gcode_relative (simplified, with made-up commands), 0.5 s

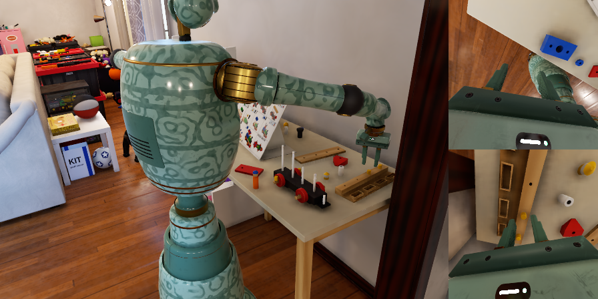R 563 -407 79, 0 0 -100, -25 97 0, 32. L 319 373 181, 0 0 -100, 1 -100 0, 62. Base. Camera -612 -880 711, 61 67 -43, 72 -69 -6

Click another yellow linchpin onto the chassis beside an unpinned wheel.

T1 G91 G1 X0.1 Y-0.2 Z-24.8
